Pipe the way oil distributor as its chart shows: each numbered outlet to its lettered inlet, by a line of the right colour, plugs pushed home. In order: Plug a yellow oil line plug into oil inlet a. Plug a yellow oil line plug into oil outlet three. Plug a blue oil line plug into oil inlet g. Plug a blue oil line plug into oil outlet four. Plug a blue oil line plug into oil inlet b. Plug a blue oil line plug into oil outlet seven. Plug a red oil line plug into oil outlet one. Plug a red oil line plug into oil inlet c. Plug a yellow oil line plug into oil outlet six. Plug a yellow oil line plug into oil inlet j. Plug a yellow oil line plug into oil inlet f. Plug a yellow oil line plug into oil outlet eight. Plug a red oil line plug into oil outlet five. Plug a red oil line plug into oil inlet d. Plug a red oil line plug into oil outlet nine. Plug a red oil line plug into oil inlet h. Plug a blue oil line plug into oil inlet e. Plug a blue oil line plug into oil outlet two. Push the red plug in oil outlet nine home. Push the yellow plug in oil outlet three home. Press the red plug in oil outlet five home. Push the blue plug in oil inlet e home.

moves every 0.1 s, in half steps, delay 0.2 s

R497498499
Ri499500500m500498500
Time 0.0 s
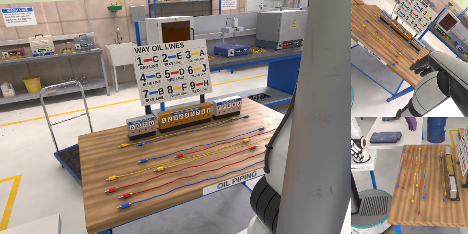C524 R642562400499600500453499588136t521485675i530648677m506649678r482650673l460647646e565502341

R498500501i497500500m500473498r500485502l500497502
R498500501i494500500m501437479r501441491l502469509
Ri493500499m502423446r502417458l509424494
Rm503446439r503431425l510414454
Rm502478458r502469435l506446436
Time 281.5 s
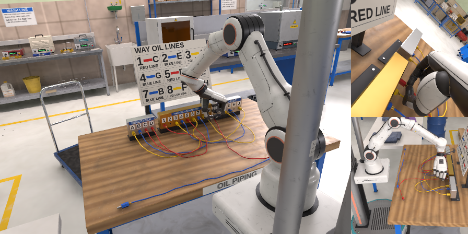C524 R543638540501600497592500540000t525558654i527576657m509564590r486561581l469559573e552522443

R495496515t501506497i501494497r499501499
R497498514t501507497m500500499l500501499
R496498512t502508496i501492496
R496496509t503509495i502491495r500500499
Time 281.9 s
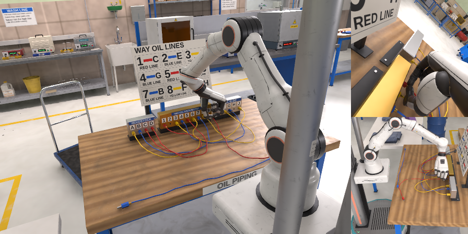C524 R542638543501600496592500539000t523557655i526576657m509564590r485561580l469559573e552524445

R495496508t503510495
hold
hold
Rt503509495i501492495
Rt501504498i500496498
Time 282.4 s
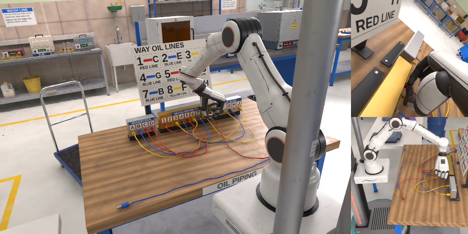C524 R542638543501600497592500539000t523557655i527576657m509564589r486561579l468560572e551524445

Rt500499500i501500500
R498498504i500501500
Rt500498500i500502500
Rt500497500i500502500
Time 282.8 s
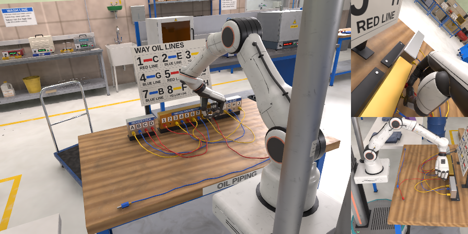C524 R542638543501600497592500539000t522556655i527578657m509564589r486561579l468560572e551524445

Rt500495500i500504500
Rt501494500i499506500m500498507r500498506l501498505
Rt502496499i499506499m500499508r500498505l500498504
Ri500503499m500501510r500497509l501497507
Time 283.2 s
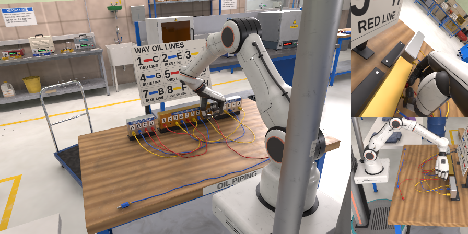C524 R542638544501600497592500540000t522551655i526582657m509563591r486560581l469559573e551524446

Ri500500499m499500509r500500506l500500505
Rt501499500i500498500r500500505l500501504
R502498496m500499505r500500503l501500502
R505496492r500500503l501500502
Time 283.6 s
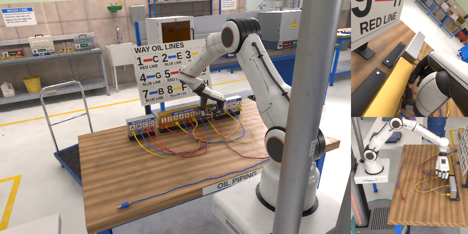C524 R542638544501600497592500540003t524550654i525585656m509562603r486559590l469557581e551524446

R509492485r500499502
R522478474500504500500r500499502l500499502
R538462467500510500500
R551460449501522502500l501499501
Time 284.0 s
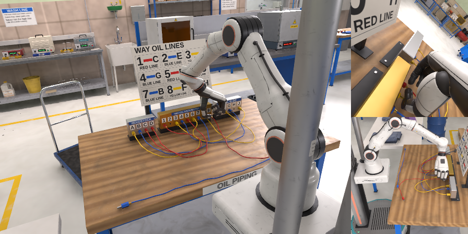C524 R544636541501600497592500539003t524549654i525584657m509562605r486558593l469557583e553522443

R555476430503532501500l501499501
R558488419502538499500
R555496418500538500500
R552502418500538500500
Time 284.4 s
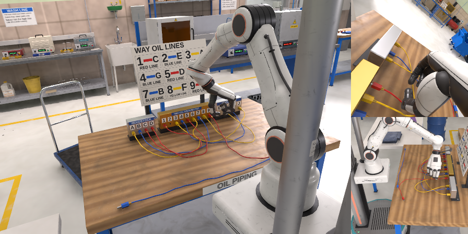C524 R555630527500600499598501518003t524549654i525584657m509562605r486557593l470555584e559514434

R553504415499538498500
R554504414501538497500
R554504416501538497500
R553504415499540498500
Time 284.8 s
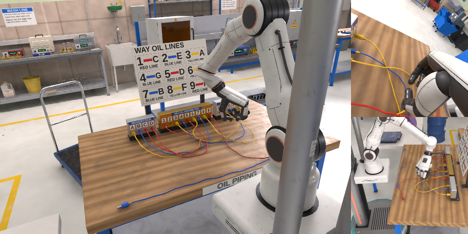C524 R567630509499600502599501489003t524549654i525584657m509562605r486557593l470555584e564509426

R553504415499540498500
R553506415499538498500
R555510418501538497500
R555516423501538497500
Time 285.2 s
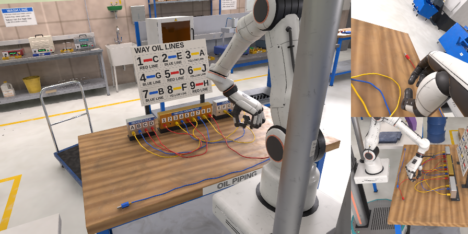C524 R578632491500600503592501461003t524549654i525584657m509562605r486557593l470555584e569506418

R557522426499538498500
R554528440499534498500
R546534457499528498500
R535532473498518497500
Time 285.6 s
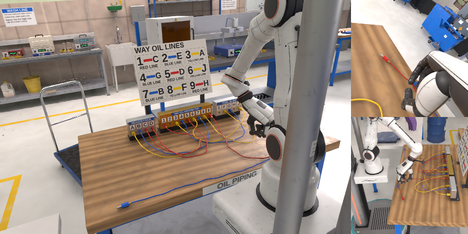C524 R590637475502600505578502437003t524549654i525584657m509562605r486557593l470555584e573504413

R520524487498508497500
R510512496
hold
R502500499500500500500
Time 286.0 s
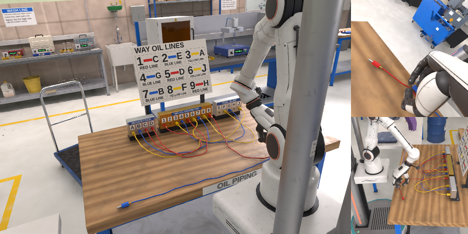C524 R596642472504600504572500431003t524549654i525584657m509562605r486557593l470555584e574505417

hold
hold
R503488501
R507474503
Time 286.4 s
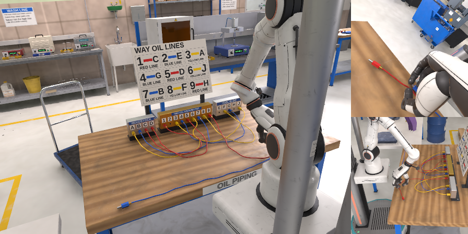C524 R596642472504600504572500431003t524549654i525584657m509562605r486557593l470555584e574505417

R528464518500502500500
R557464538500504500500
R572488547500506500500
R572520547499506498500
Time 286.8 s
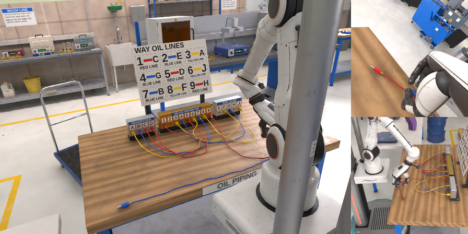C524 R602635476503600504571501430003t524549654i525584657m509562605r486557593l470555584e576504415

R556536536499504498500
R534534521
R514522508
hold
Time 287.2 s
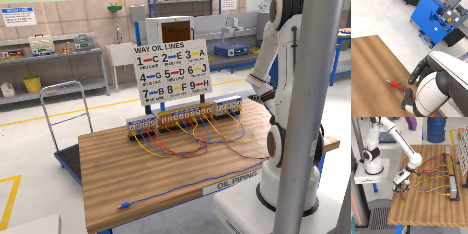C524 R614641484503600503569500427003t524549654i525584657m509562605r486557593l470555584e580508426

hold
hold
R503506501502502499500
R507516503
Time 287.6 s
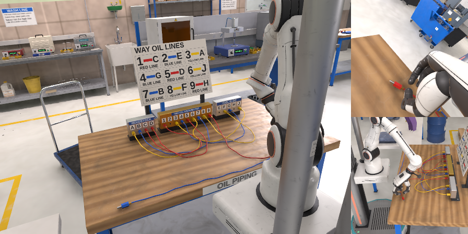C524 R615642484503600503569500427003t524549654i525584657m509562605r486557593l470555584e580509427

R507524503
R505528504
R504524502
R503518501
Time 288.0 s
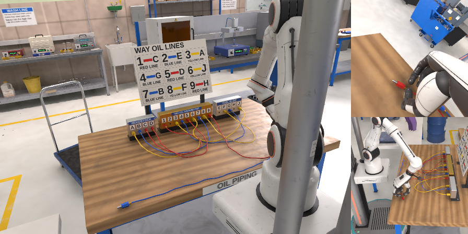C524 R616647485504600504568500427003t524549654i525584657m509562605r486557593l470555584e580510431

R501510497
R499504498
hold
hold
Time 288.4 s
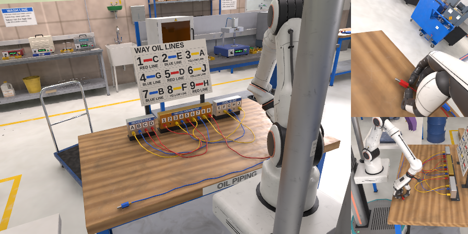C524 R616650485504600504568500427002t524549654i526584656m509562605r486557593l470555584e581511433

R499498498t500504500i500496501
R499494498
R500494500t500504500i501496500
Rt500503501i501495500
Rt500503500i501495500
Rt500499500i499500500
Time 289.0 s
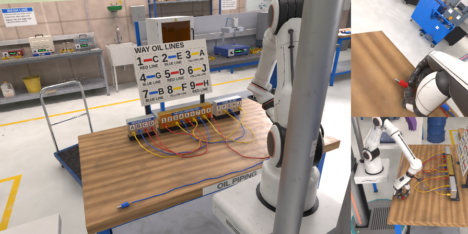C524 R616649485504600504568500427000t525553654i526580657m509562605r486557593l470555584e581511432

R499498498t500501498i500499498m500500499l500500499
Rt500503498i500497497m500500495r500500496l501501496
R499496498i501496498
R499490498m500500495r500500496l501501496
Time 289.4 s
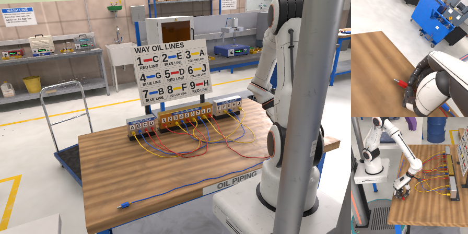C524 R616649485504600504568500427000t525554654i526577656m509562605r486557593l470555584e581511432

R502478499t500503499m500500495r500500496l501501497
R502468499r500500496l501501497
R500464500t501503499m500500496r500501496l500501497
R499466498m500500496r500501496l500501497
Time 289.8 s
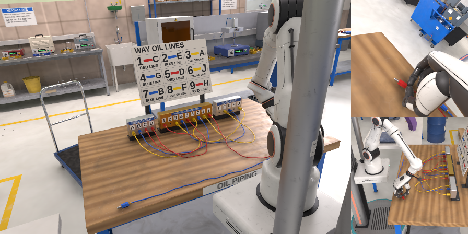C524 R616645485504600504568500427000t524555654i527576655m509562598r486557588l470557579e580510429

R500478500t501504498i500497499m500500496r500501496l500501497
Rt500503499i500498500m500501496r500501497l500501497
Rr499501497
Ri500497499r499502498
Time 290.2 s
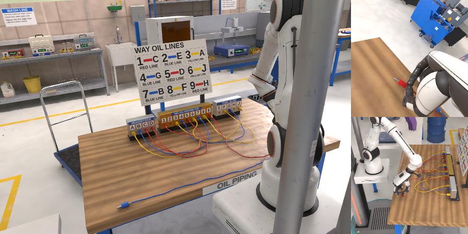C524 R616640485504600504568501427000t525555654i527576656m510562593r486558583l470558575e580508426

R499498498t501504499
Rt501504498r500502499
hold
hold
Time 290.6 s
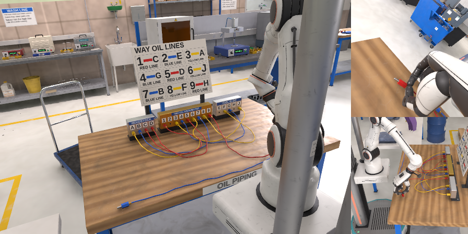C524 R616640485504600504568500427000t524556655i526576656m510563591r486560581l469559573e580508426

hold
R494496506500496500500
R491492515500492500500
R485488526499486498500
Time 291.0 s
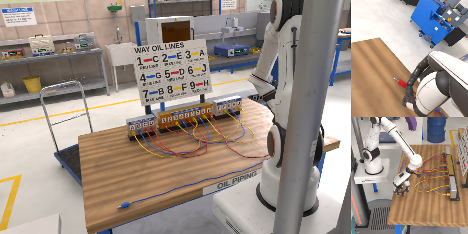C524 R616640485504600504568500427000t525556654i526576656m510563591r486561580l469559573e580508426

R481484533497478499500
R474480545498470501500
R470478554498466501500
R466478559497462499500i501496498
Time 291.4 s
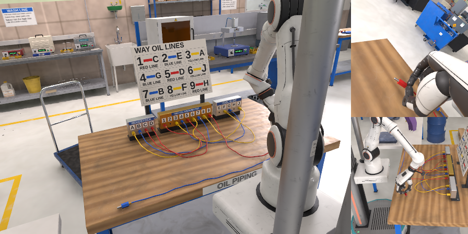C524 R613637492504600503578499437000t525556654i526576656m510563591r486561580l469559573e578508427

R466478562497462499500t501505498i501495498m500501499
R466480562498462501500i501496498
R467484561498462501500i501495498l500500499
R467486561498462501500t501506497i501494497
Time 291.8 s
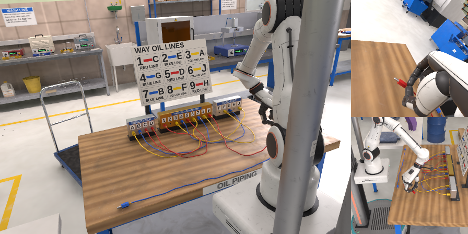C524 R605632505503600501592498462000t525556655i527576656m510564590r486561580l469559573e574510429

R467488561500462500500t501507496m500500499r500501499
R466492562500462500500t501508496i501493496
R467498561499464498500t501509495i502492495
R467504564499462498500
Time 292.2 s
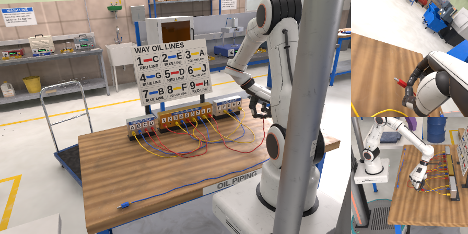C524 R598629519503600499599497490000t525556655i526575657m510564589r486561580l469559572e572511432

R467508564500462500500t501510495
R470512564500462500500i501492496
R471514563502464499500
R471520566502470499500
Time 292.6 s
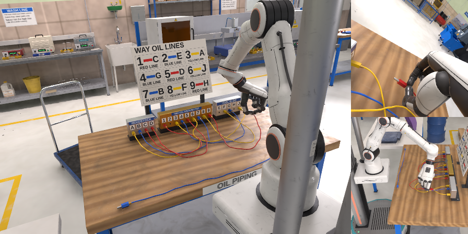C524 R590631534505600498598496519000t525556655i527575656m510564589r486561580l469559572e569515438

R471524566502476499500
R478520552503486501500
R487512532
R493506516
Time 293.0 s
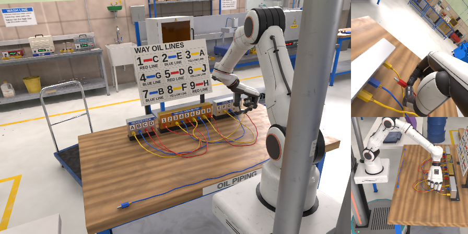C524 R584636548507600497592495539000t524556655i527576657m510564589r486561580l469559572e567520446

R497502507t501508496i501493496
Rt501505497i501495497
Rt501504498i501496498
Rm500500501
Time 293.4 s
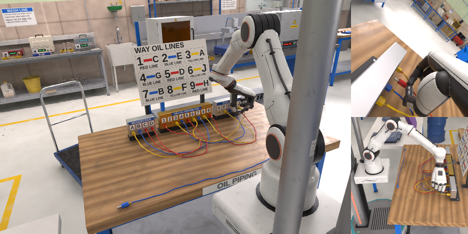C524 R582637552506600498592495540000t524556655i526575657m510564589r486561580l469559572e566522448

Rr499500500l501500501
hold
hold
R502500499
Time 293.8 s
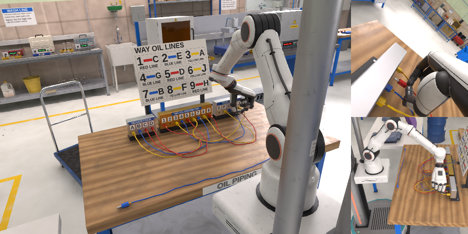C524 R583637552506600499592495540000t525556655i527575657m510564590r485561580l469559573e566522447

hold
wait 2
R499498503
R498498508
R494498513
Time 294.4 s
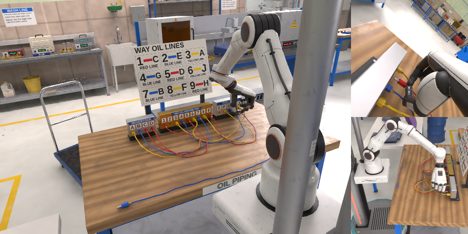C524 R583637553506600499592495540000t525556655i527575657m510564590r485561580l469559573e566522448

R492498517
R492498514
R495498510
hold
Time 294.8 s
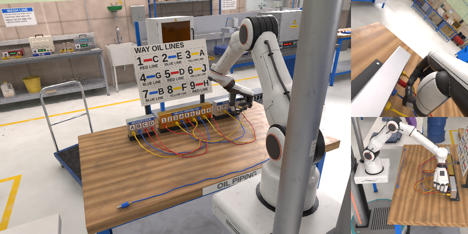C524 R581637556506600498592495540000t525556655i527575657m510564590r485561580l469559573e566524450

hold
hold
R498498501
R498498504
R495498508t501505497
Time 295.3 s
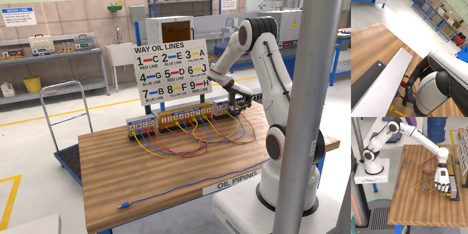C524 R581637557506600499592495540000t524556655i527576657m510564590r485561580l469559573e565525451

R494498513t501506497i500495498
R492498514t502507497i501494497
R494496513t502508496i501493496
R494496513t503509495i502492495m500500499
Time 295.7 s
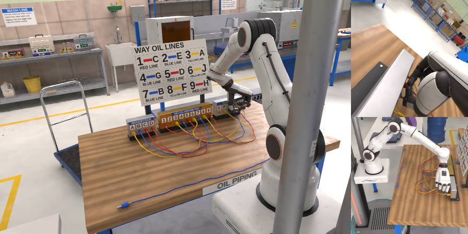C524 R580638559506600498592495540000t524556655i526576657m510564590r485561580l469559573e565527452

R493496511t503510495i502491495l500500499
Rr500500499
R497498507
hold
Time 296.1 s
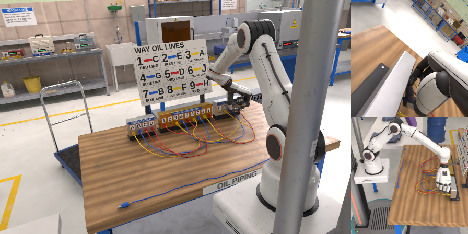C524 R579637560506600499592495539000t524556655i527576657m510564589r485561580l468559572e565527453

hold
Rt502505498i501496498
Rt501500500i500499500
Rt500499500i500501500
Rt500498500i500502500
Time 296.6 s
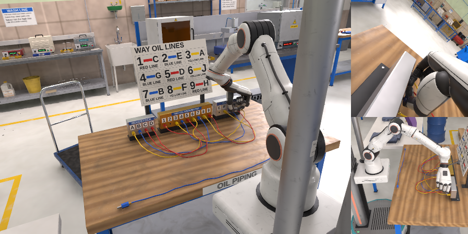C524 R579637560506600499592495539000t524555655i526576657m510564589r485561579l468559572e565527453

Rt500497500i500503500
Rt500497500i500503500
Rt500495500i499508500m500498506r500498505l501498505
Ri499508500m499499508l501498504
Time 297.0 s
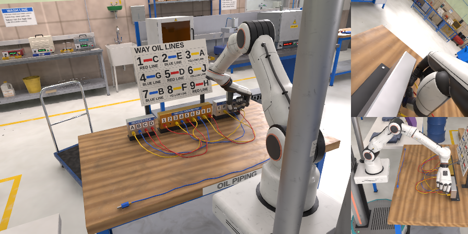C524 R579637560506600499592495540000t523553655i526578657m510564589r485561579l468559572e565527453

R499500503t501497499i499508500m499499508r501496506l501498508
Rm500497506r500498507
Rt502499500i499504501m500498506r500500506l501500503
R501502497t503499500m500499505r500500506l501500502
